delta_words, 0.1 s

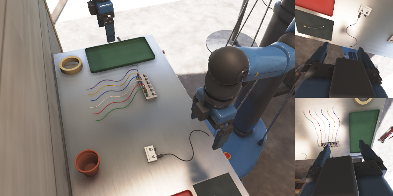R -151 504 752, 0 100 0, -41 0 91, 94. L 156 538 351, 0 100 0, -41 0 91, 94. Camera 729, 0 76 65, 100 0 0

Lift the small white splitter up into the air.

R right 10 up 4 near 16 tipnear 2 cw 1 close 40 L left 17 down 3 away 3 cw 1 close 22
